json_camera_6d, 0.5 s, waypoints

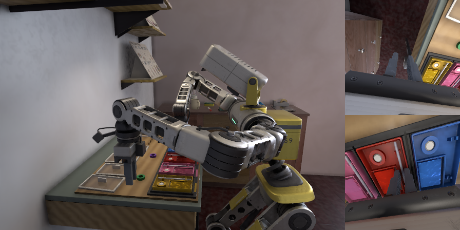R 40 177 1079, 2 97 23, 16 -23 96, 11. L -123 187 663, 2 97 24, 15 -24 96, 22. Base. Camera 479, -2 -97 -24
{"right": {"position": [0.040, 0.177, 1.079], "rotation": [-0.988, -0.013, 0.157, 0.155, -0.234, 0.960], "gripper": 0.011}, "left": {"position": [-0.123, 0.187, 0.663], "rotation": [-0.989, -0.019, 0.147, 0.147, -0.239, 0.960], "gripper": 0.022}, "base": [0.000, 0.000, 0.000]}

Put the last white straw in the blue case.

{"right": {"position": [0.026, 0.148, 1.095], "rotation": [-0.988, -0.014, 0.156, 0.155, -0.234, 0.960], "gripper": 0.011}, "left": {"position": [-0.123, 0.187, 0.663], "rotation": [-0.989, -0.019, 0.147, 0.148, -0.239, 0.960], "gripper": 0.022}, "base": [0.000, 0.000, 0.000]}
